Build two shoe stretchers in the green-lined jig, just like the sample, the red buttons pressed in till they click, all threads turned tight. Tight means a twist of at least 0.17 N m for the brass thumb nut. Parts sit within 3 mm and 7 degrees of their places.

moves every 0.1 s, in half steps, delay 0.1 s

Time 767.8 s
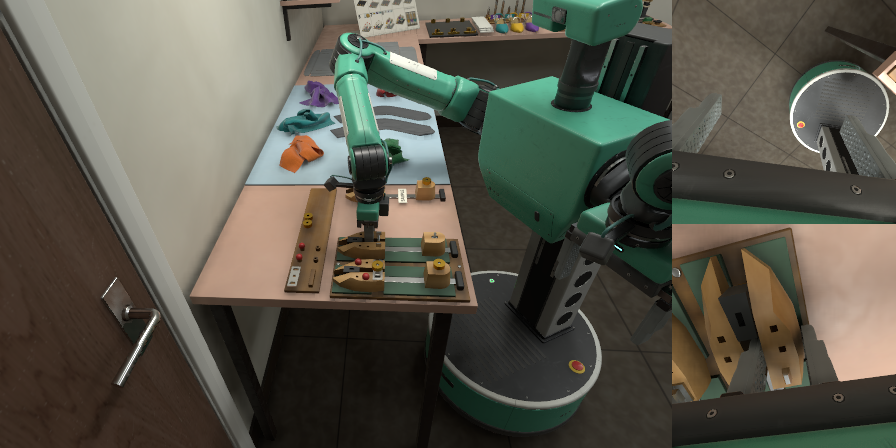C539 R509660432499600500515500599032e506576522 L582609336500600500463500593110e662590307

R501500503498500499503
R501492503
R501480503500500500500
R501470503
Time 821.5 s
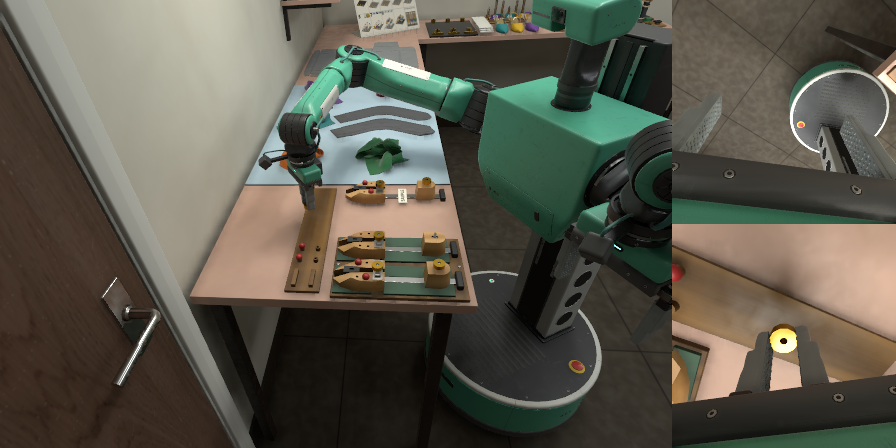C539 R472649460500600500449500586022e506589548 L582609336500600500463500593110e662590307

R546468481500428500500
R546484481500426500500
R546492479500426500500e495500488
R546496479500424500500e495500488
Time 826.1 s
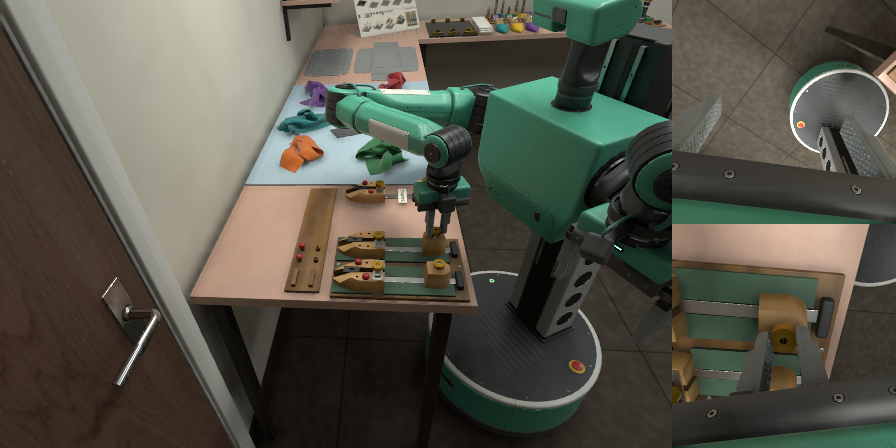C539 R548648422499600500599501516022e500601502 L582609336500600500463500593110e662590307

Re499498502
hold
hold
R501502503500530500500
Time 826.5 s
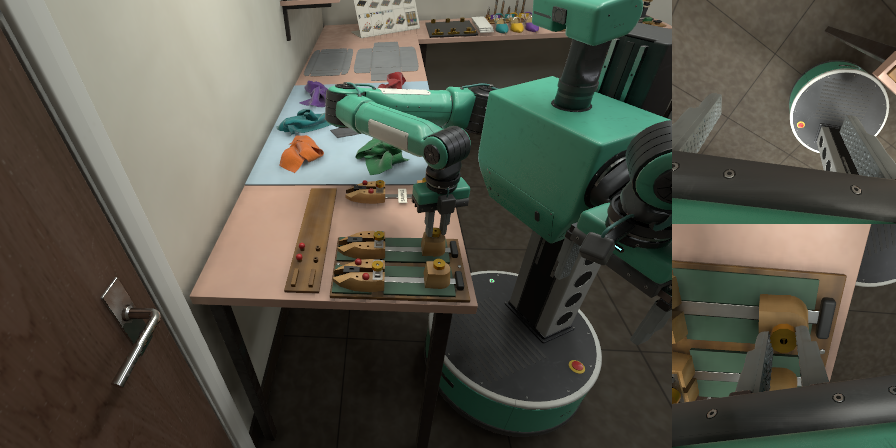C539 R548649422499600500599501516022e500601502 L582609336500600500463500593110e662590307

R501502503500564500500
R501502503500592500500e504480501
R501502503498610499500
R501502503498618499500
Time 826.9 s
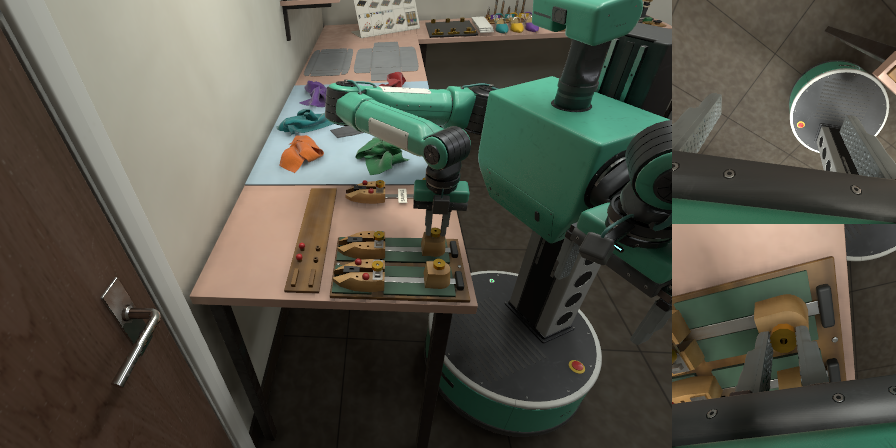C539 R547649422499600501597502474022e500598503 L582609336500600500463500593110e662590307

R501502503499620497500e505476506
R501502503499622497500
R503502503498620499500
R503502503500620500500e507470504
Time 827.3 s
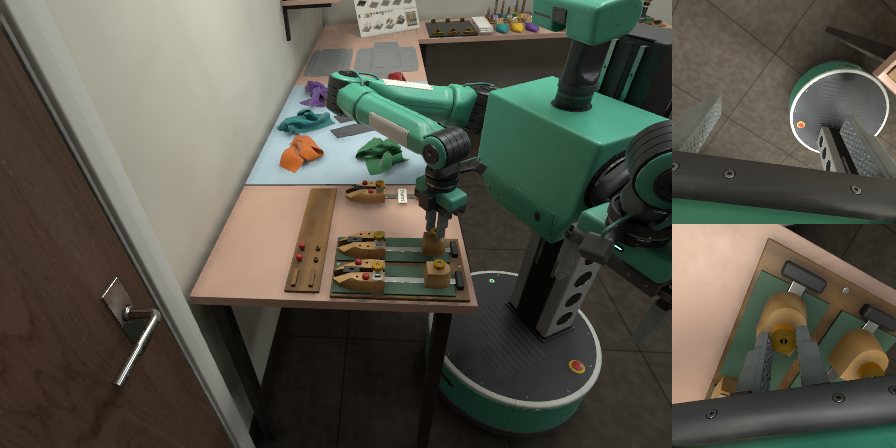C539 R547649422499600500541501409022e501593504 L582609336500600500463500593110e662590307

R503502503499620497500
R503502503499622497500e509470505
R505502504498622499500
R505502504500620500500
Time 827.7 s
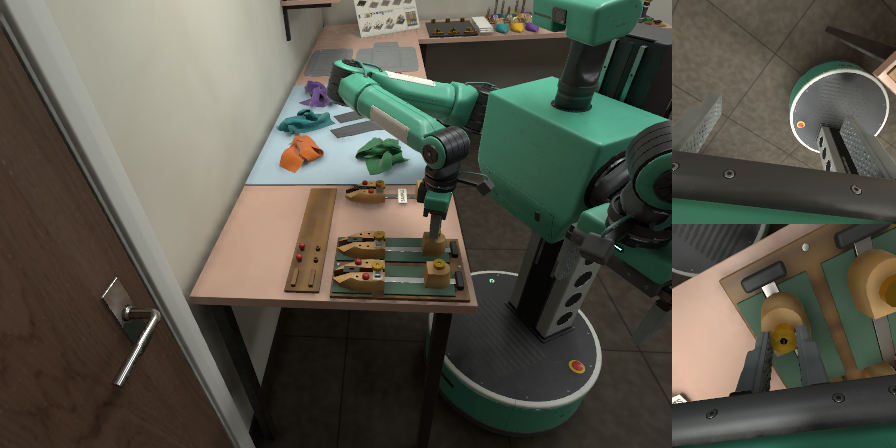C539 R547649423499600501454500411022e503586505 L582609336500600500463500593110e662590307

R505502504501620498500e515462498
R506504502501620498500
R508504502500620500500
R508504502498620499500
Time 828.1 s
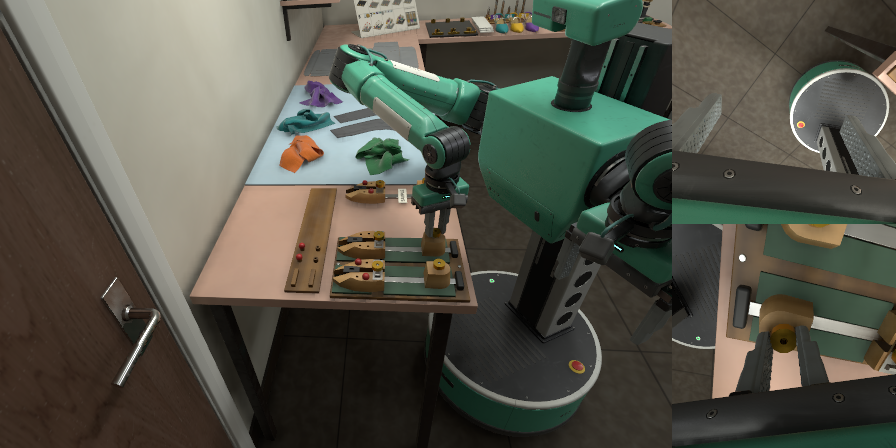C539 R547649423499600501402499481022e506577505 L582609336500600500463500593110e662590307

R508504502499622497500e523460495
R508504502501622498500
R508504500501620498500
R508504500501620498500
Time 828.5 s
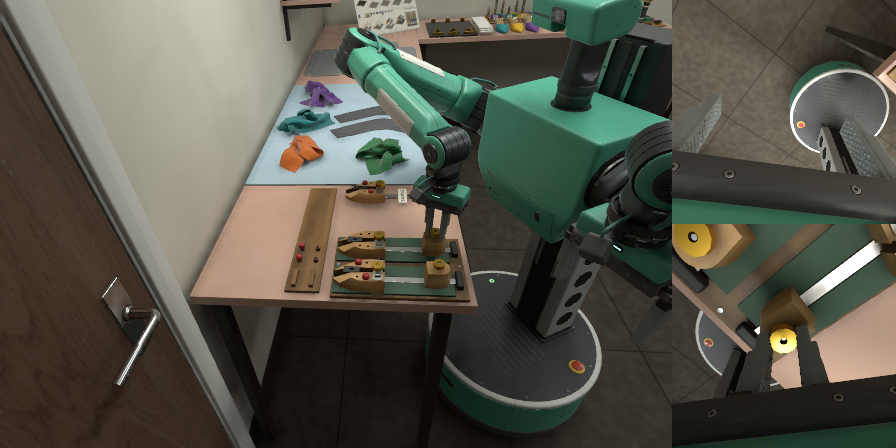C539 R547649423498600501424498565022e511568505 L582609336500600500463500593110e662590307

R508504500501620498500e531456489
R508504500499620497500e535452488
R508504500499616497500
R508506500501602498500
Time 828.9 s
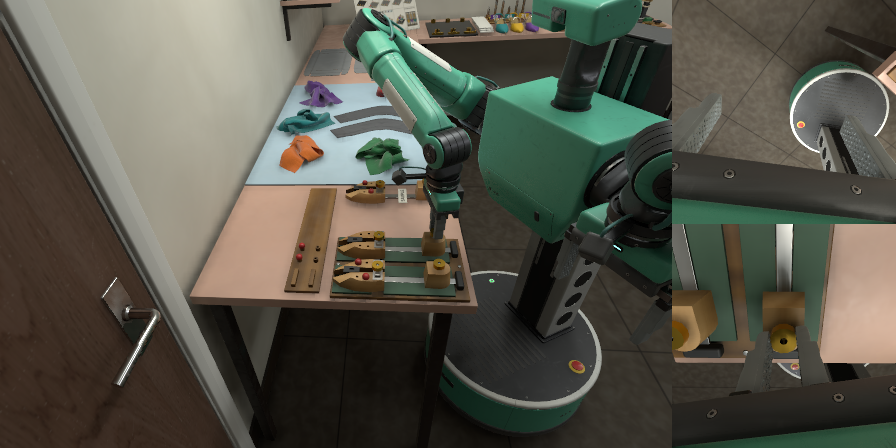C539 R547649423498600501503500600022e518558504 L581609336500600500463500593110e662590307

R508506500501580498500
R508506500501546498500
hold
hold
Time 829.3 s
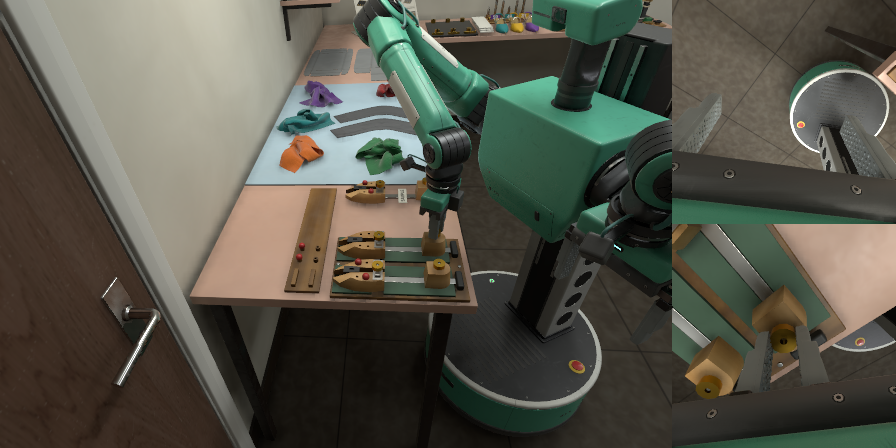C539 R547649423498600501558500582022e523551502 L582609336500600500463500593110e662590307

R508506500499500497510
hold
hold
R501498503
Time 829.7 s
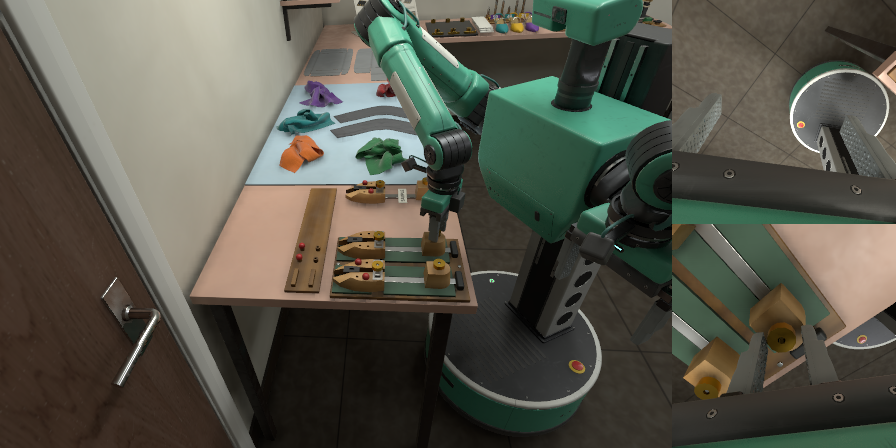C539 R548650422499600501558500581032e523552501 L582609336500600500463500593110e662590307

R501496504500496500500
R496490505500470500500
R494486505500438500500
R495490503500410500500
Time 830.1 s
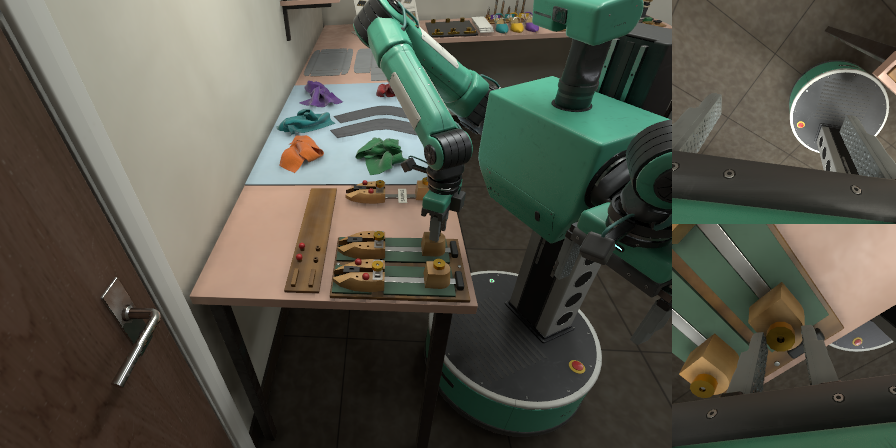C539 R548649422499600501551500586032e522553502 L582609336500600500463500593110e662590307

R499496502497392501500
R501498503497382501500
R501498503500382500500e470546503
R499498502500380500500
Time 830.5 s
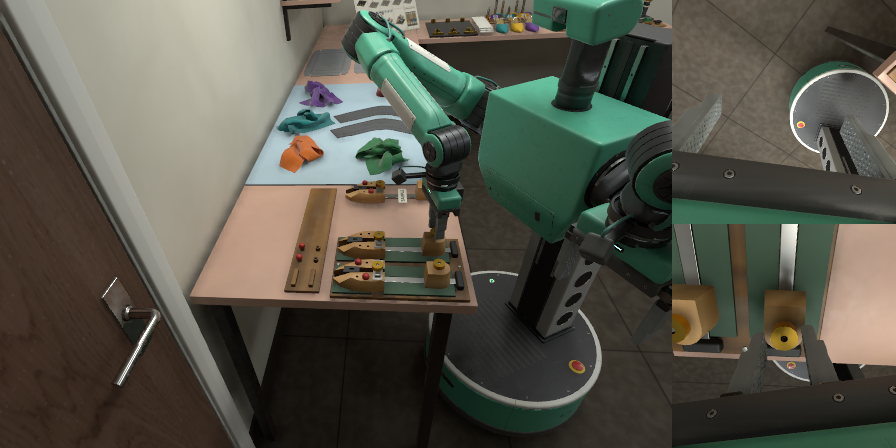C539 R547648423499600500476500597032e514562505 L582609336500600500463500593110e662590307

R501498503499380502500
R501500503499382502500
R501500503500382500500e480542498
R499498502500382500500
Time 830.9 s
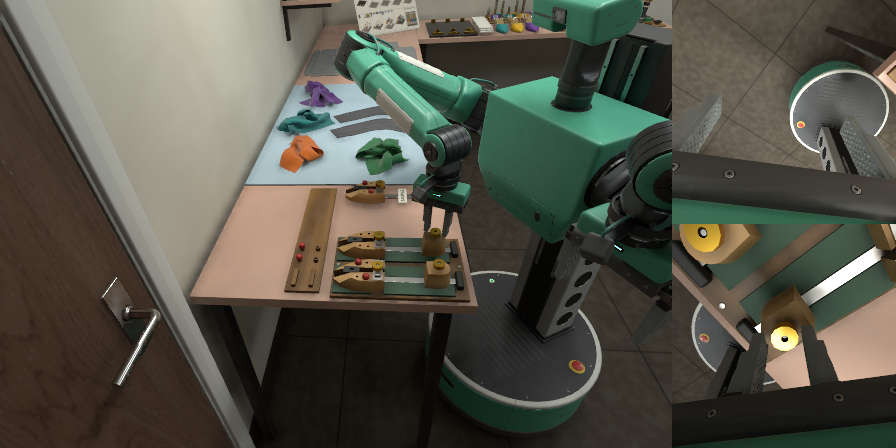C539 R547648423499600501409499542032e509572505 L582609336500600500463500593110e662590307

R501498503500382500500
R501500503500382500500
R501500503499380502500e487536496
R501498503499382502500
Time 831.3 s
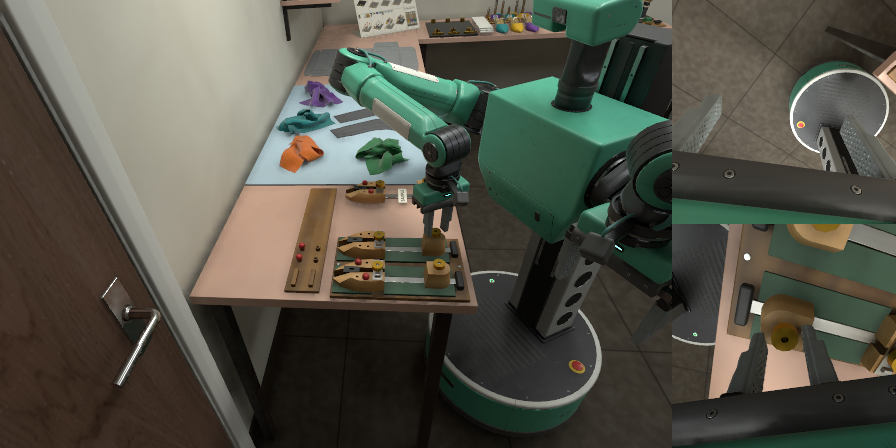C539 R547648423499600501411499455032e505581505 L582609336500600500463500593110e662590307

R501498503500382500500
R501500503500380500500e491532495
R500500500500380500500
R501498503502382501500
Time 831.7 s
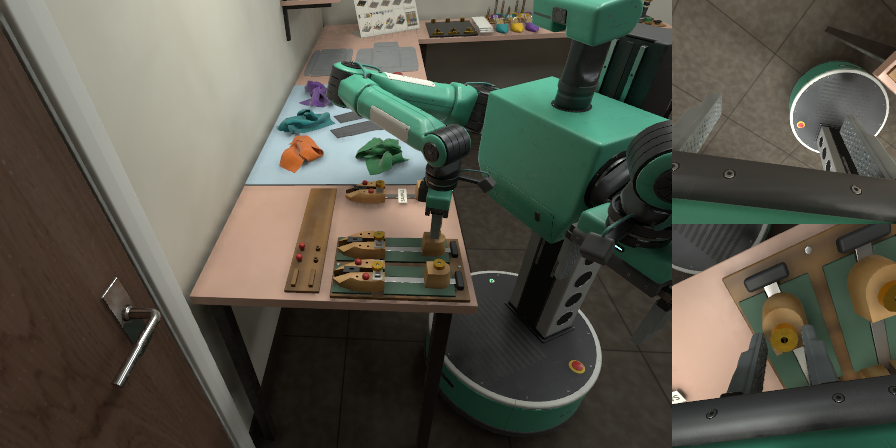C539 R547648423499600500480500402032e502588505 L582609336500600500463500593110e662590307

R501498503500382500500
R501500503499380502500e493530496
R501502503499382502500
R502502501500382500500
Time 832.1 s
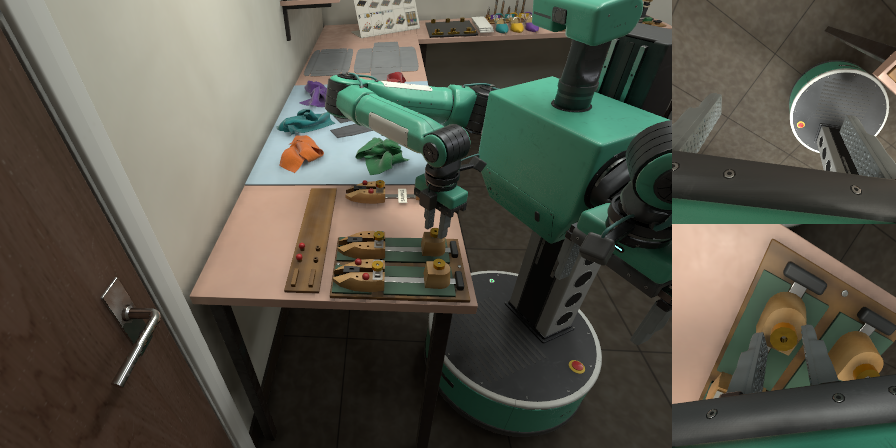C539 R547648423499600500564501423032e501595504 L582609336500600500463500593110e662590307

R501502503502384501500e495526494
R501500503501400503500
R501500503499422502468
R501500503500454500500
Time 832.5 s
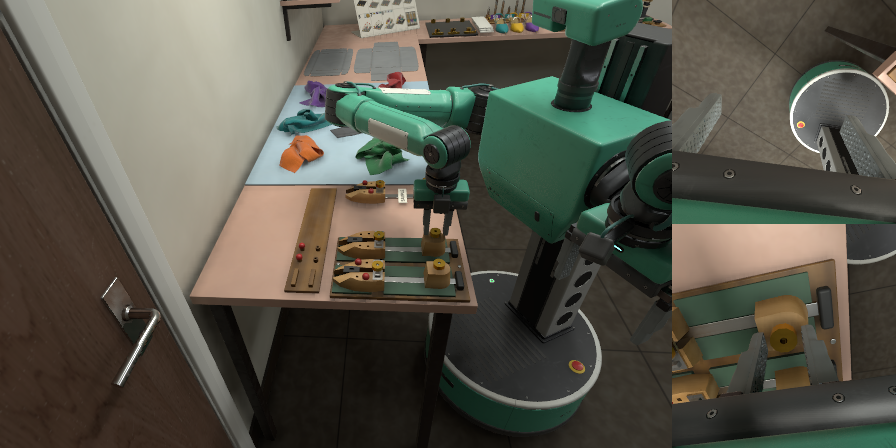C539 R548648422499600501600501496032e500601502 L582609336500600500463500593110e662590307

hold
hold
R501500503500506500500
R501500503500532500500
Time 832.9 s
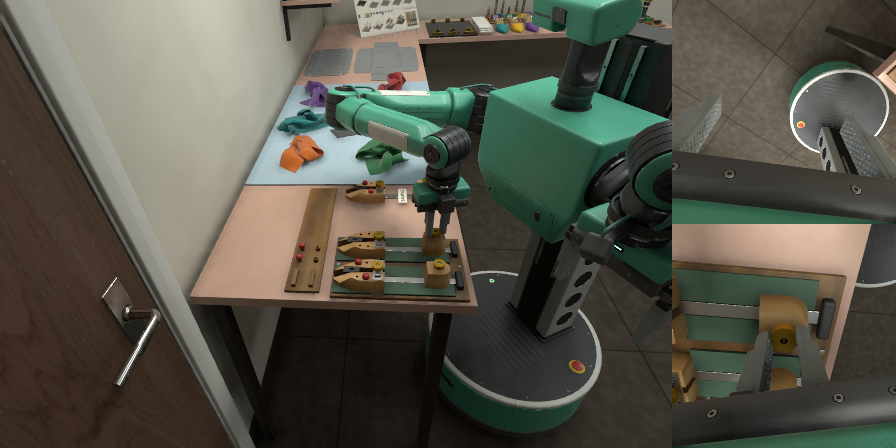C539 R548649422499600501599501516022e500602502 L582609336500600500463500593110e662590307

R501502503500562500500
R501502503498590499500e503482505
R501504503498610499500
R501504503501618498500
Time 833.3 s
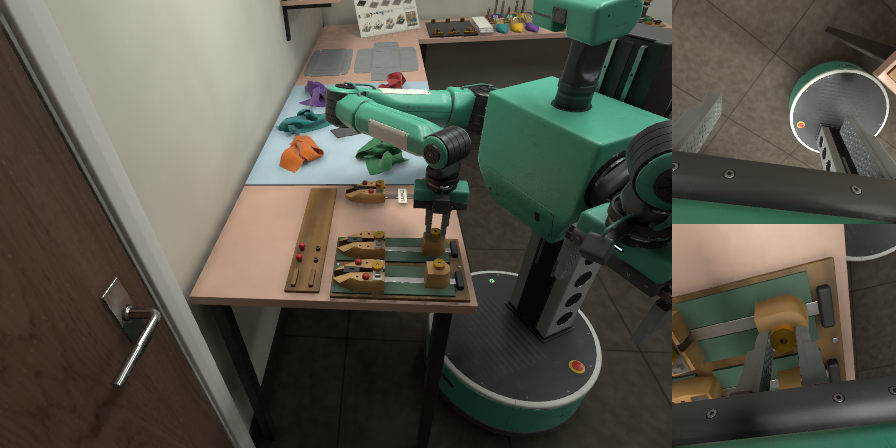C539 R548649423499600500597501474022e500600503 L582609336500600500463500593110e662590307

R501504503499620497500e505476504
R503504503498620499500
R503504503498620499500
R504504501499620497500e508472502
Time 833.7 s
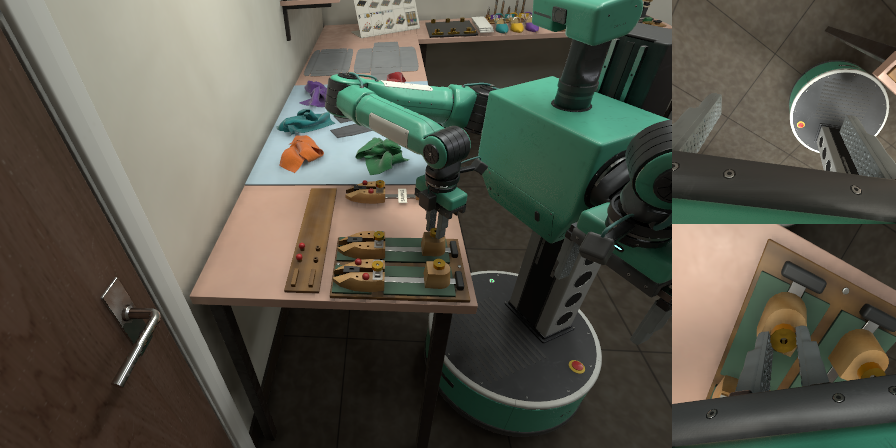C539 R547649423499600501540501408022e501594504 L582609336500600500463500593110e662590307

R504504501499620497500
R504504501498620499500
R504504501498620499500
R504504501498620499500e510468501
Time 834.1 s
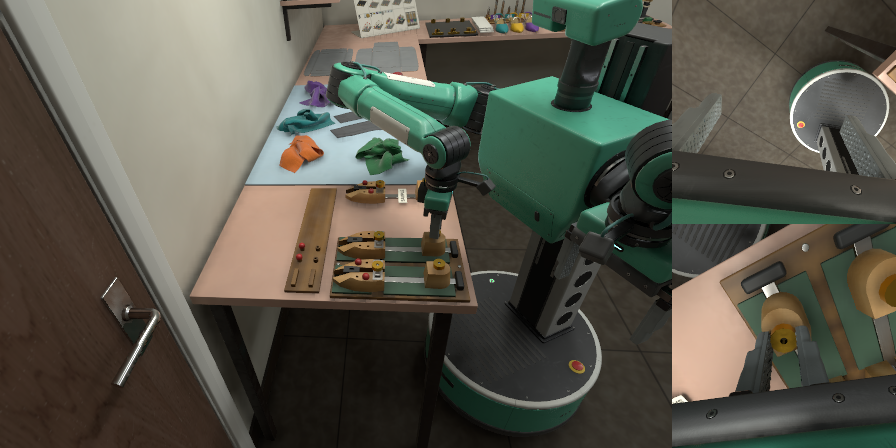C539 R547649423499600501453500412022e503587504 L582609336500600500463500593110e662590307

R502504501498620499500
R502504501498618499500e515464500
R502504501498620499500
R502504501500620500500
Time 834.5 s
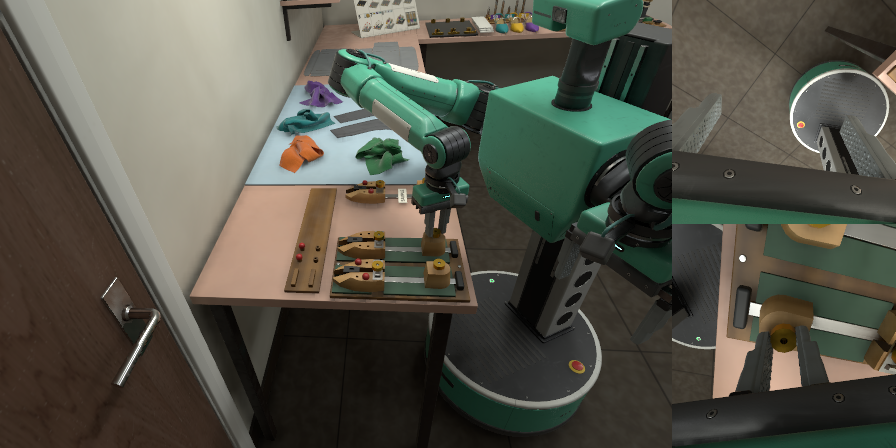C539 R547649423499600501402499481022e505580505 L582609336500600500463500593110e662590307

R502504501500620500500
R502504501498620499500e520460498
R502504501498620499500
R502504501500620500500
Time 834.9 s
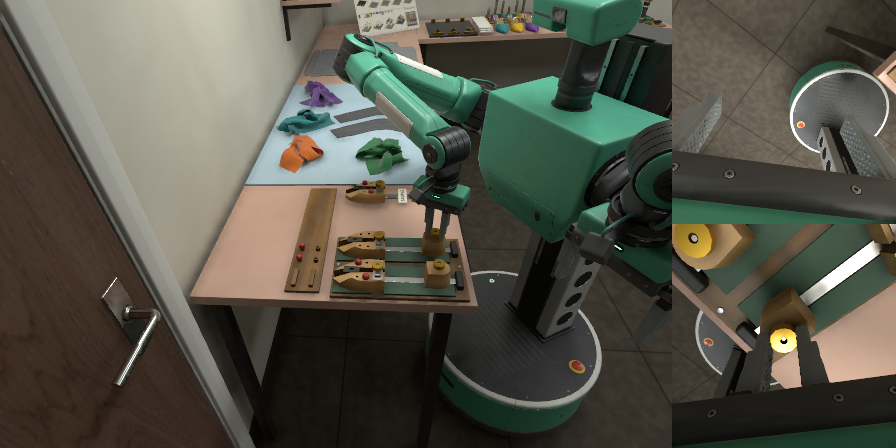C539 R547649423499600501424499565022e509571505 L582609336500600500463500593110e662590307

R502504501500620500500e530454492
R502504501498620499500
R501504503500616500500
R501504503500600500500
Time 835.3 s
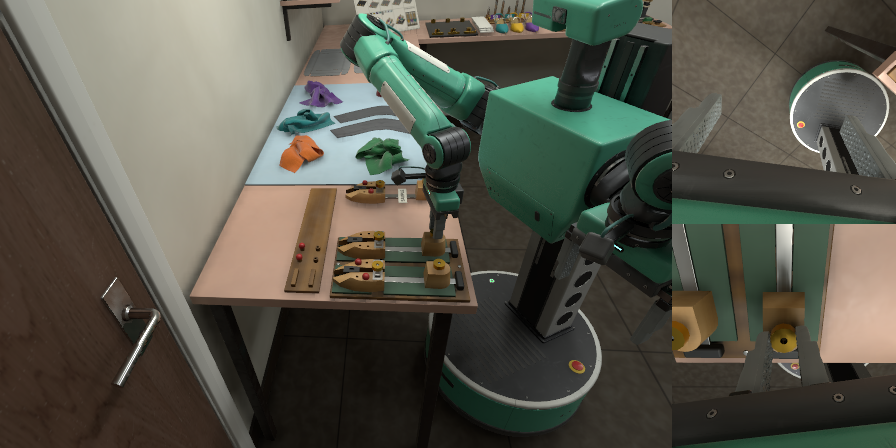C539 R547649423499600501504499600022e515561504 L582609336500600500463500593110e662590307

R501504503500580500500
R501504503500546500500
hold
hold
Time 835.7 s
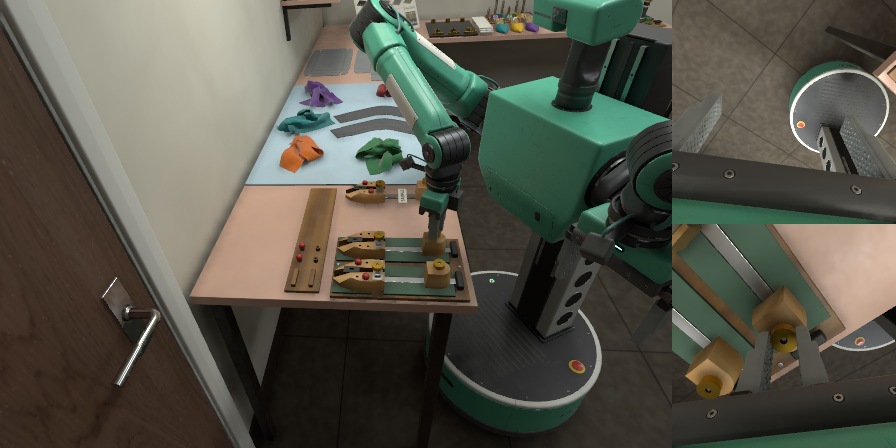C539 R547649423499600501558500582022e520555503 L582609336500600500463500593110e662590307

R501504503500500500510
hold
hold
hold
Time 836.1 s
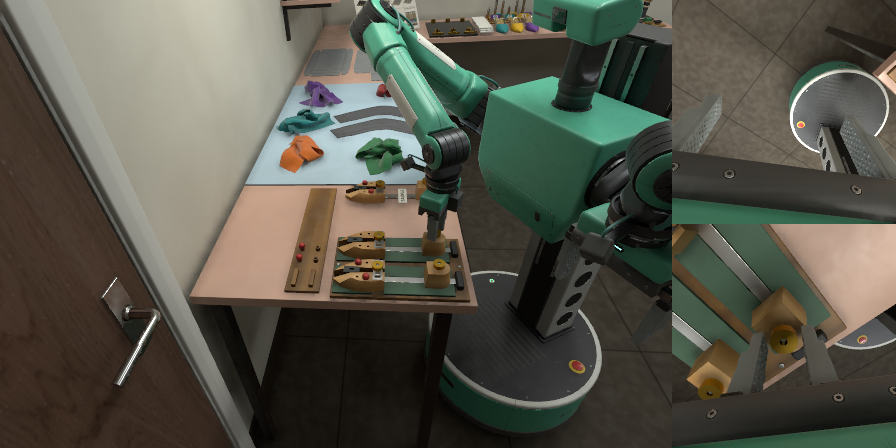C539 R547649423499600501559500581032e520555503 L582609336500600500463500593110e662590307

R503498503500496500500
R501494503500470500500
R499488502498438499500
R499490502498410499500
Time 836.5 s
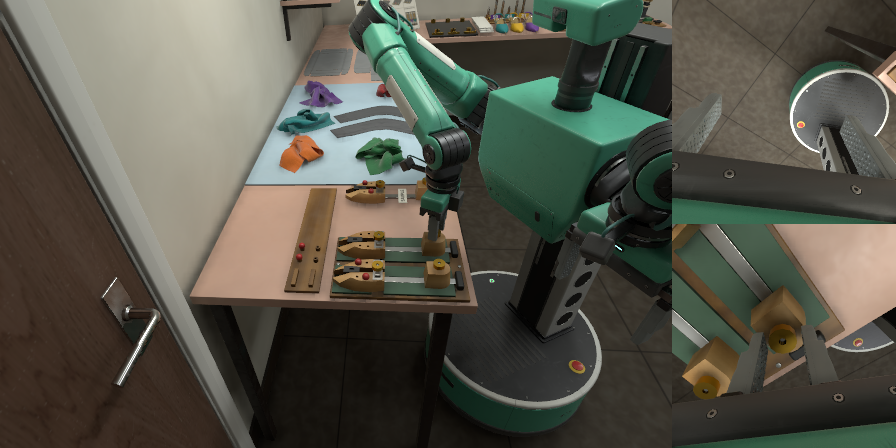C539 R547649423499600501551500586032e520556503 L582609336500600500463500593110e662590307

R501496503500390500500e470542503
R501500503499382502500
R501498503499382502500
R501498503500380500500
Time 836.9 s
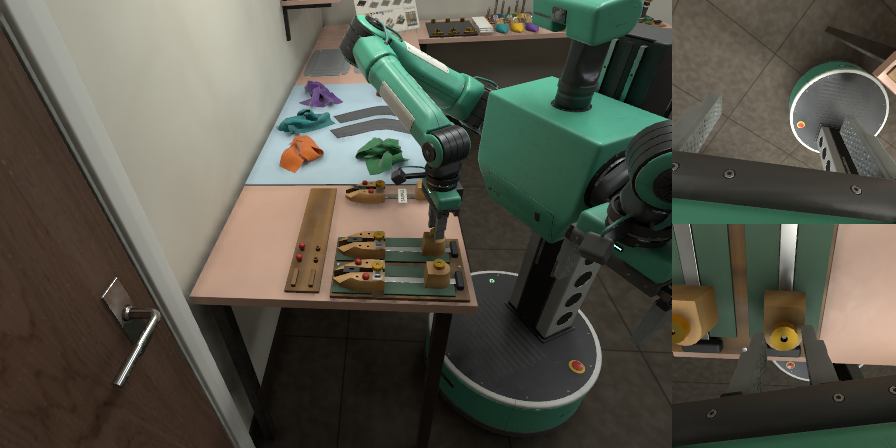C539 R547648423499600501477499597032e513564505 L582609336500600500463500593110e662590307

R501500503500380500500
R501500503500382500500e479540500
R501498503500382500500
R501498503499380502500
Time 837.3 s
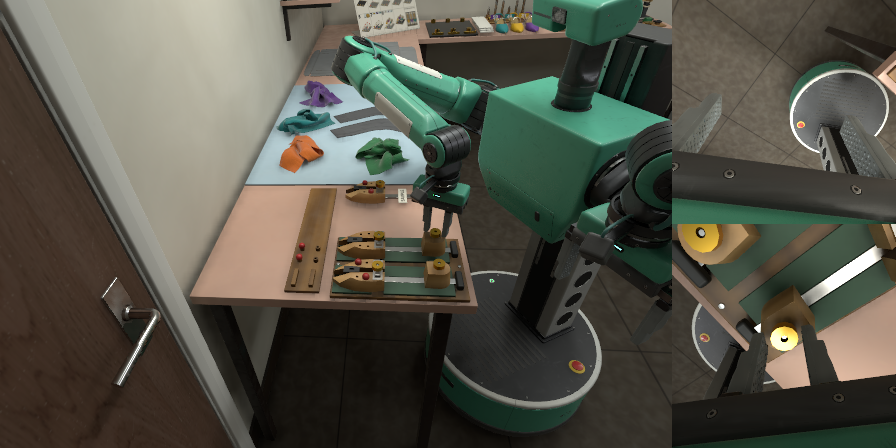C539 R547648423499600501409499542032e508574505 L581609336500600500463500593110e662590307

R501500503500380500500
R501500503500382500500e486536498
R500500500500382500500
R501498503500382500500
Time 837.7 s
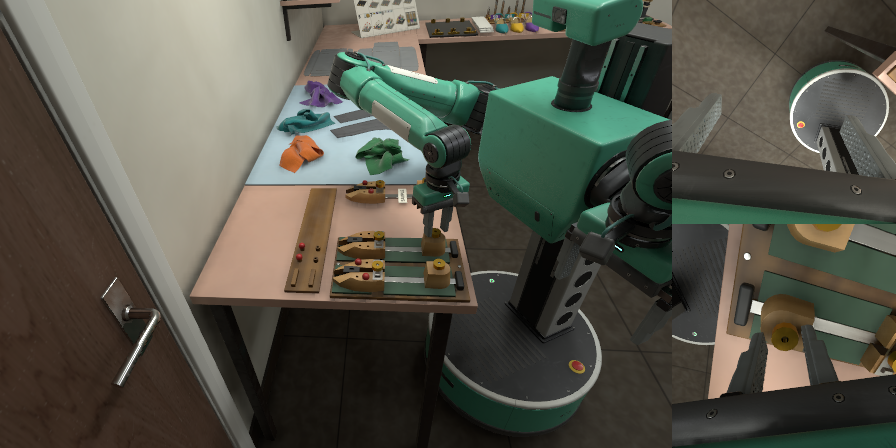C539 R547648423499600501411499455032e504583505 L582609336500600500463500593110e662590307

R501500503500380500500e490532497
R501500503500382500500
R501498503500382500500
R502498501500380500500
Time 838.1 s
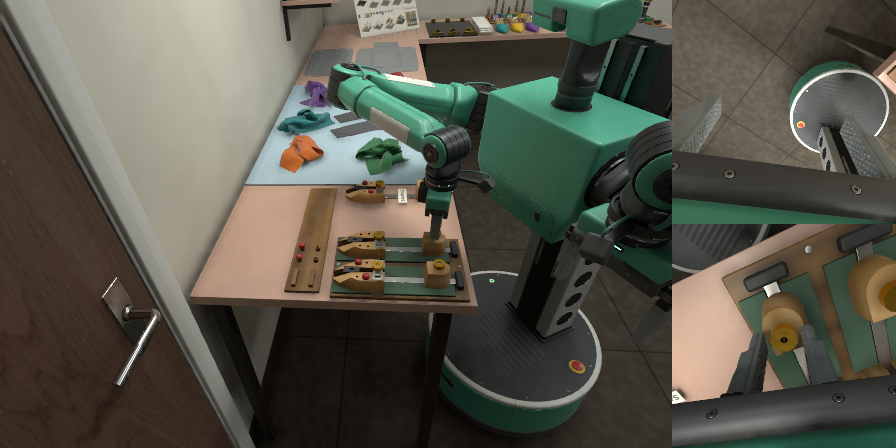C539 R547648423499600501479501402032e502590504 L582609336500600500463500593110e662590307

R501500503499380502500e494530494
R501502503499382502500
R501502503500382500500
R501502503502382501500e495526494
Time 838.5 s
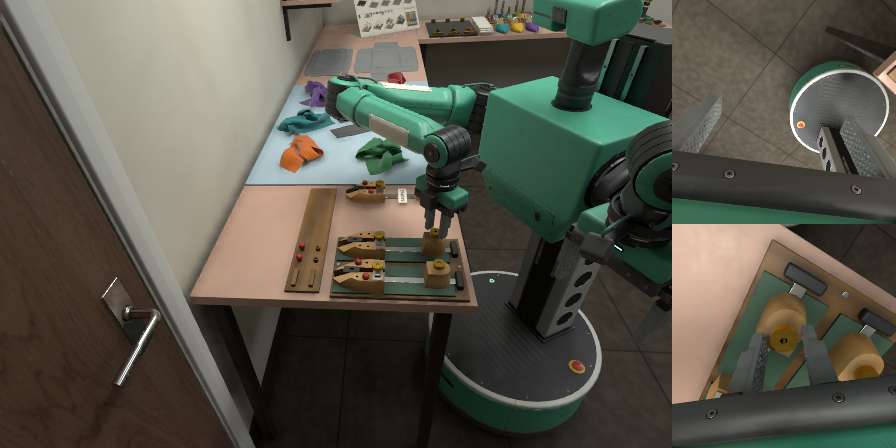C539 R548648423499600500564501423032e500597503 L582609336500600500463500593110e662590307

R501500503499384502500
R501500503499400502500
R499502502500422500468
R499500502500454500500
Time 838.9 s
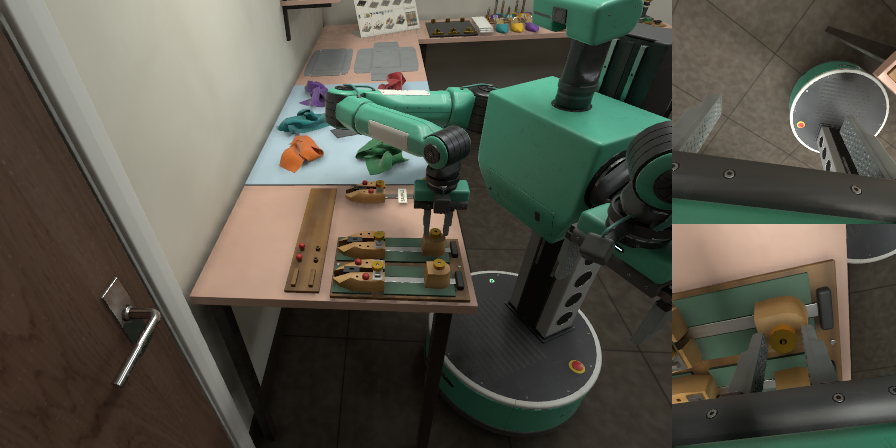C539 R548649423499600500600501496032e499603502 L582609336500600500463500593110e662590307

hold
hold
R501500503500506500500
R501500503500532500500
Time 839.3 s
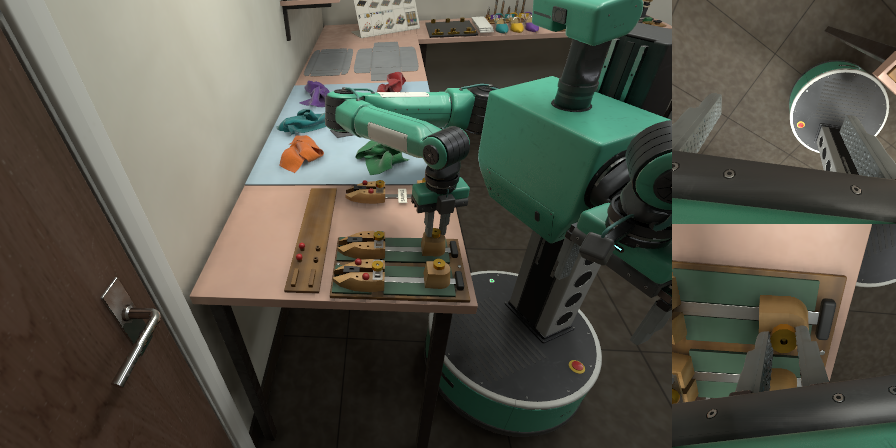C539 R548649423499600500599501516022e499604502 L582609336500600500463500593110e662590307

R501502503500562500500e501486503
R501502503500590500500
R501504503500610500500
R501504503500618500500e503476503
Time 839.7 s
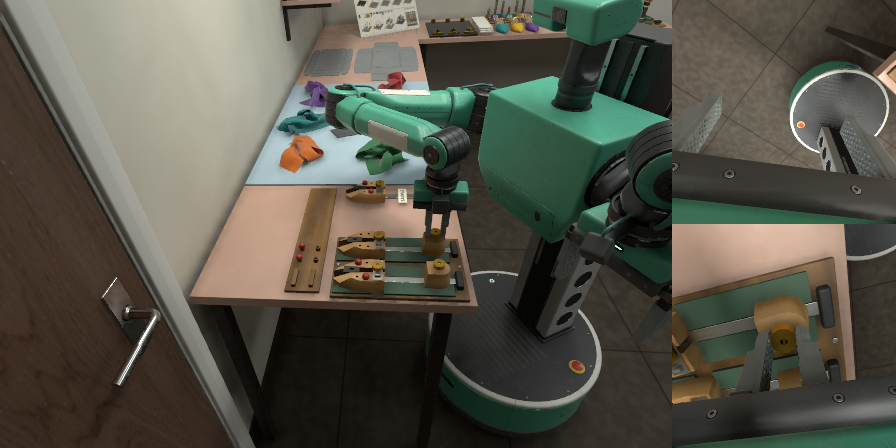C539 R548649423499600500597501474022e500601503 L582609336500600500463500593110e662590307

R503504503500620500500
R503504503498620499500
R503502503499620497500e505478506
R504502501499620497500
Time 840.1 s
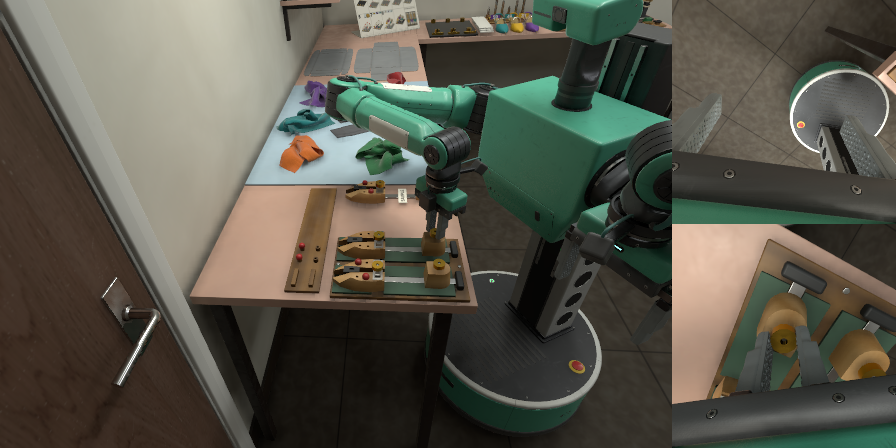C539 R547649423498600501540501408022e501596503 L582609336500600500463500593110e662590307

R504502501498620499500
R502502501498620499500e508470502
R502502501498620499500
R502502501498618499500
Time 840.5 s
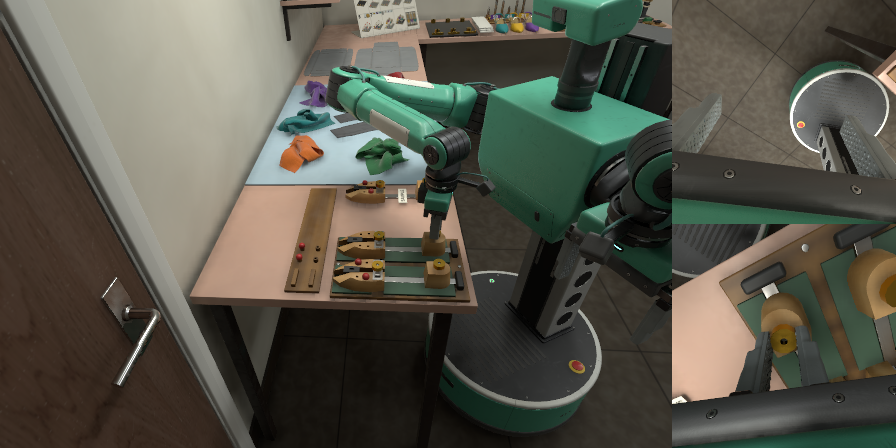C539 R547649423499600501453500412022e502589504 L582609336500600500463500593110e662590307

R501502503498618499500e511468504
R502502501498620499500
R502502501498620499500
R502502501498620499500e515464500
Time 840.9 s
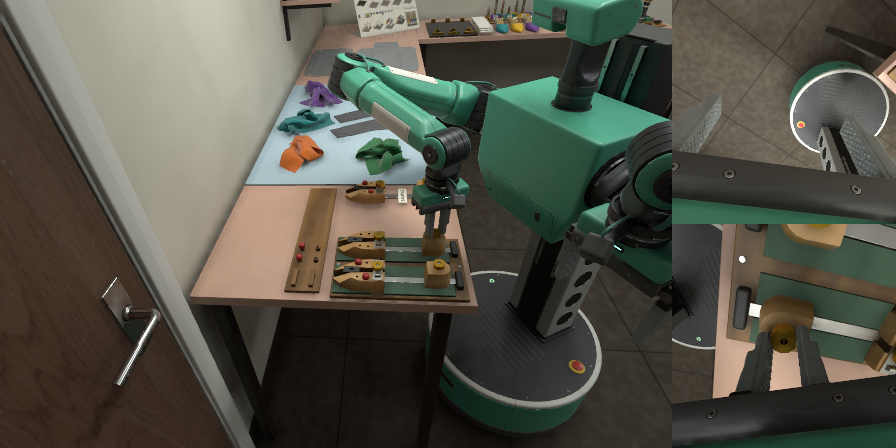C539 R547649423499600501402499481022e504582505 L582609336500600500463500593110e662590307

R502502501500620500500
R502502501500618500500
R501502503498618499500e519460500
R501502503498620499500
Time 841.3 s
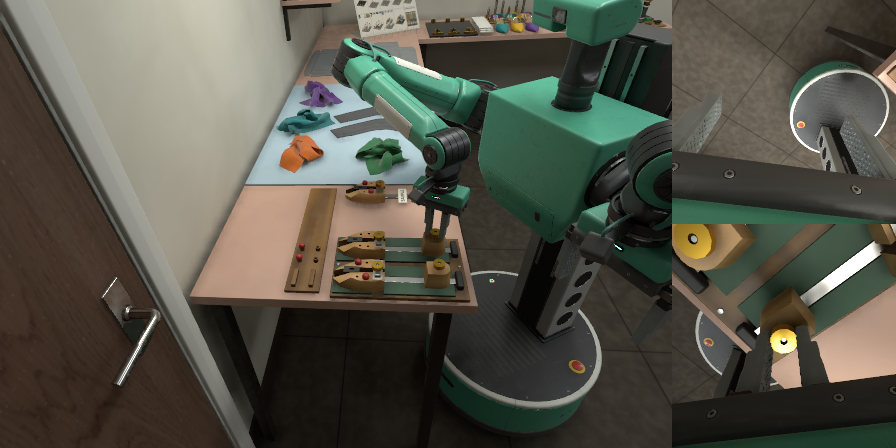C539 R547649423499600501424499565022e508574505 L582609336500600500463500593110e662590307

R501502503500620500500
R501502503500620500500e527456494
R501502503500618500500
R501502503500600500500
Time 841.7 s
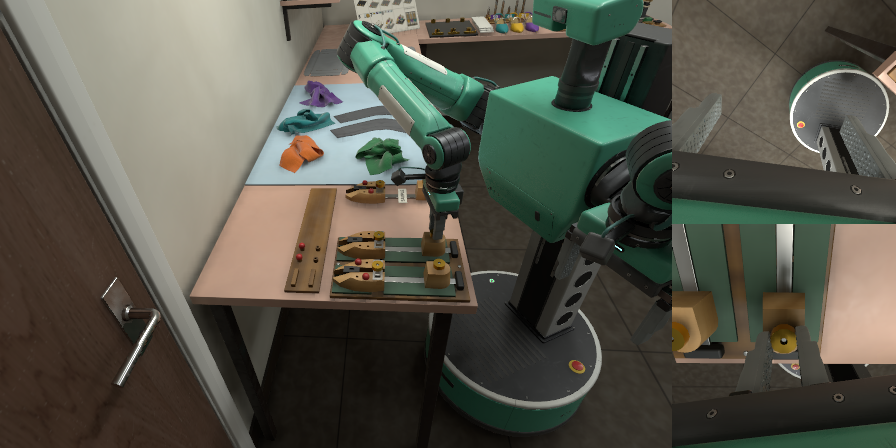C539 R547649423499600500504500600022e513564504 L582609336500600500463500593110e662590307

R501502503500578500500
R501502503500544500500
R501502503500516500500
hold
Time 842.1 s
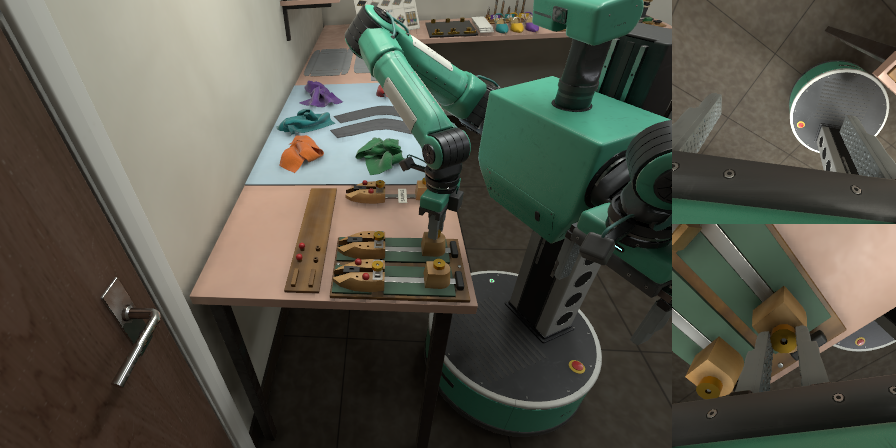C539 R547649423498600500558500582022e518558504 L582609336500600500463500593110e662590307

hold
R501502503500500500510
hold
hold
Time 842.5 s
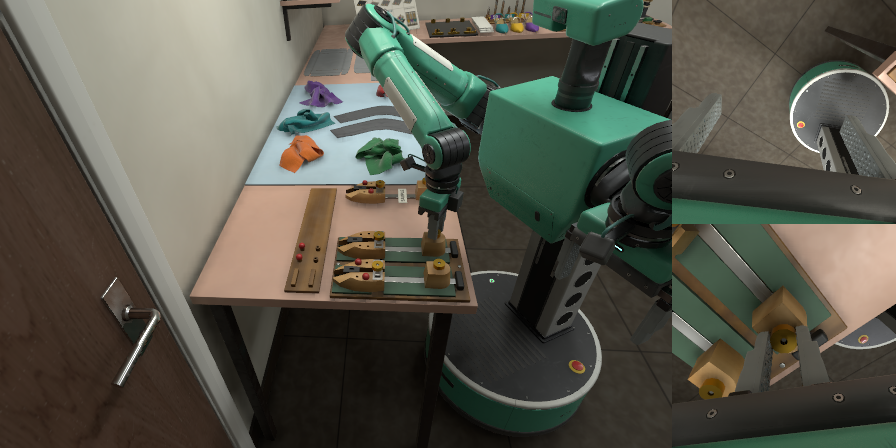C539 R547649423498600501559500581032e518558504 L582609336500600500463500593110e662590307

hold
R501498503500494500500
R501494503500468500500
R501490503500438500500
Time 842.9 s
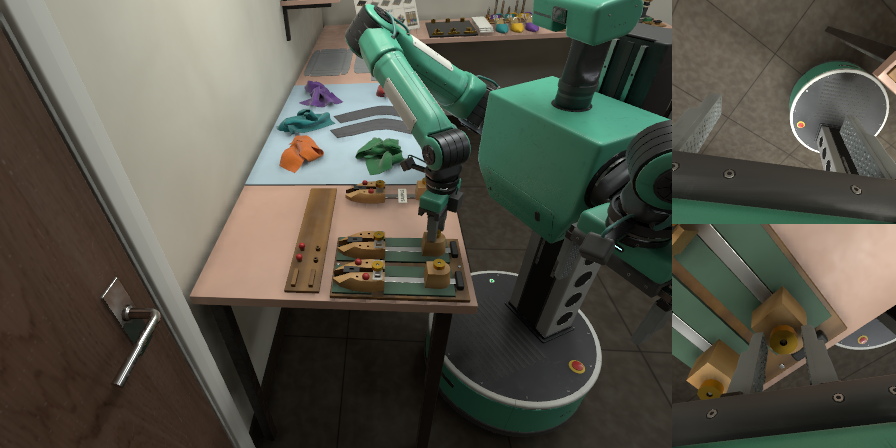C539 R547650423499600501558500582032e518558503 L582609336500600500463500593110e662590307

R501492503500410500500e477534505
R501496503500390500500e474542504
R499498502498382499500
R501500503498382499500
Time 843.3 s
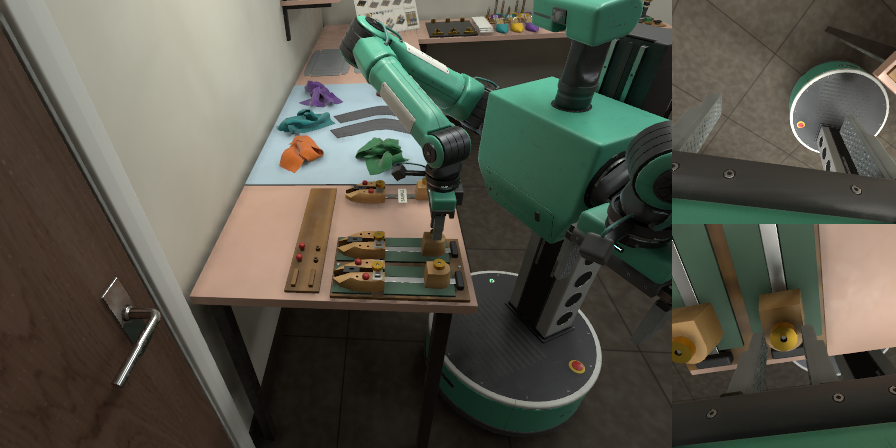C539 R547648423499600501498499600032e513565505 L582609336500600500463500593110e662590307

R501500503500380500500
R501498503499380502500e480540496
R501498503499380502500
R501500503500382500500
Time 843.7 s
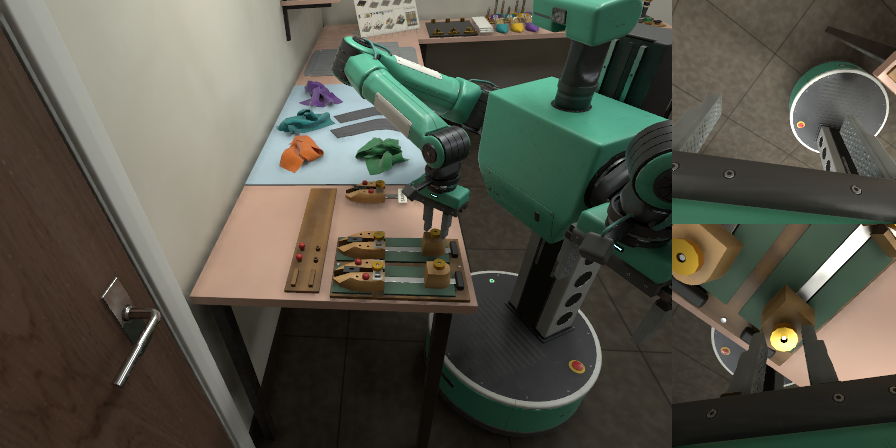C539 R547648423499600501421499561032e508575505 L582609336500600500463500593110e662590307

R501500503500382500500e484540497
R501500503500382500500
R501498503499380502500
R501498503500380500500e489534496
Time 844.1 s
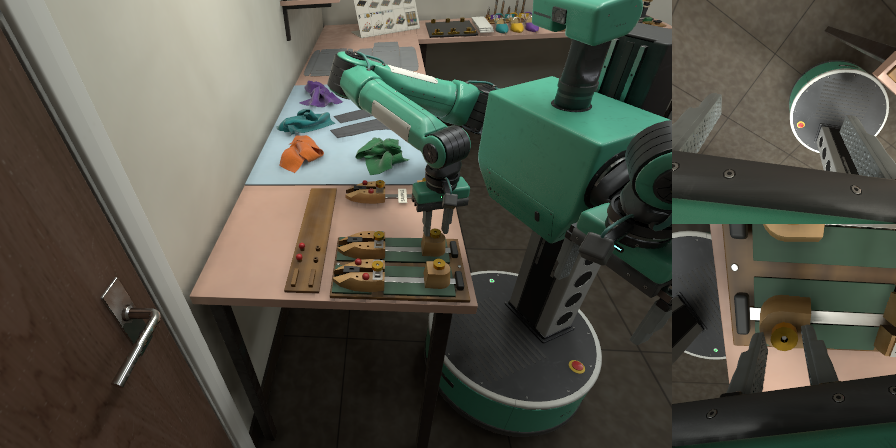C539 R547648423499600501403499476032e504583505 L582609336500600500463500593110e662590307

R501500503500380500500
R502500501500382500500
R501498503500382500500
R499498502499382502500e495526496
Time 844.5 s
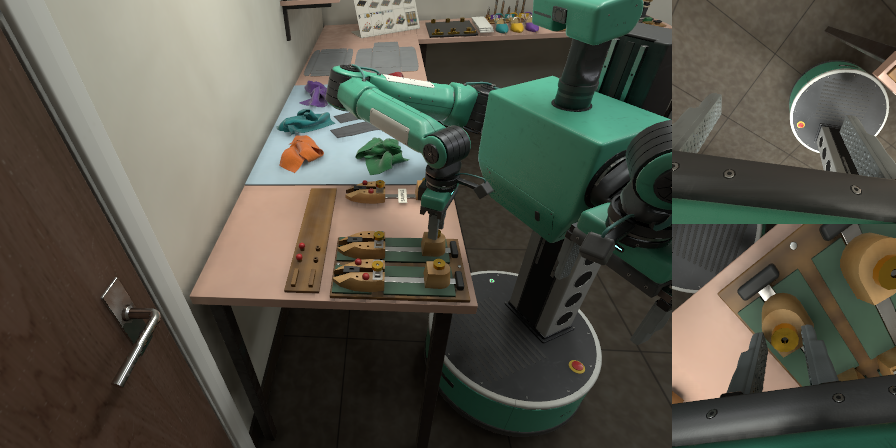C539 R548649423499600501458500409032e502591504 L582609336500600500463500593110e662590307

R501500503499382502500
R501498503500380500500
R501500503502380501500
R501502503501382503500e496524492
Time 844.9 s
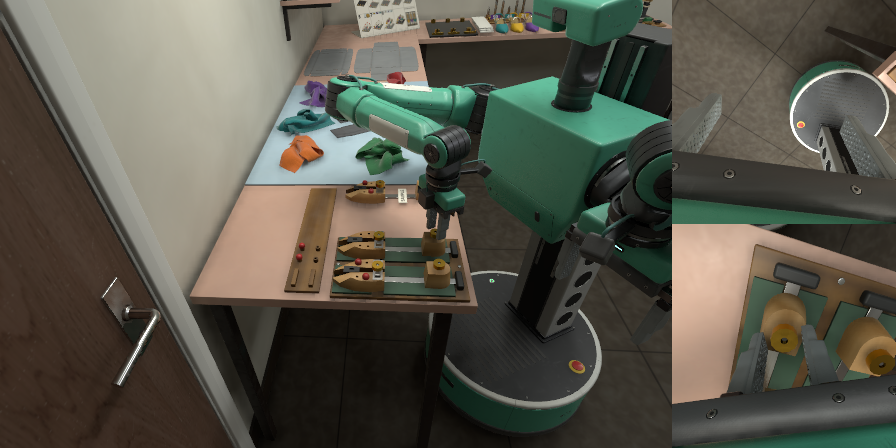C539 R548648423499600500545501411032e500597503 L582609336500600500463500593110e662590307

R501502503500382500500
R501500503500386500500
R501502503500400500500
R501500503499420502468e499514496
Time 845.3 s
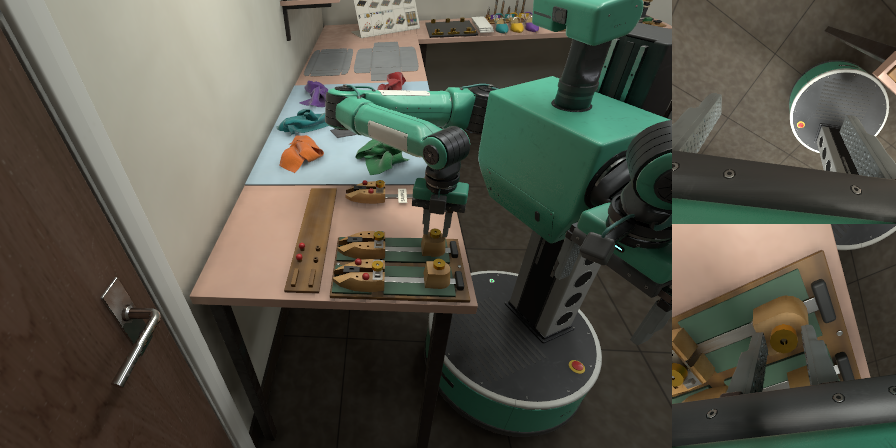C539 R548649423499600500598501478032e499603502 L582609336500600500463500593110e662590307

R501500503499454502500
hold
hold
R501498503500506500500
